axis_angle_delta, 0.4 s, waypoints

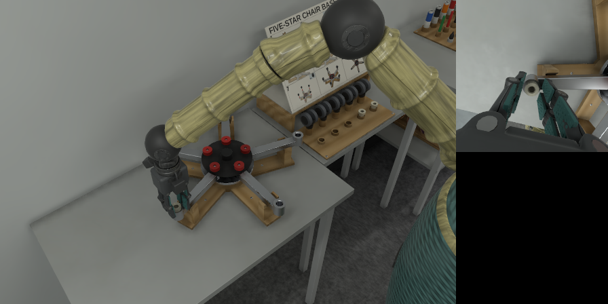R 752 145 116, 0 0 -100, -30 -95 0, 34. Camera 192 629 1033, 43 -56 -71, -82 -57 -4

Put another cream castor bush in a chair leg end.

position: -0.9 -2.6 2.7; rotation: -0.38 -0.92 -0.10 0.1; gripper: 4.0
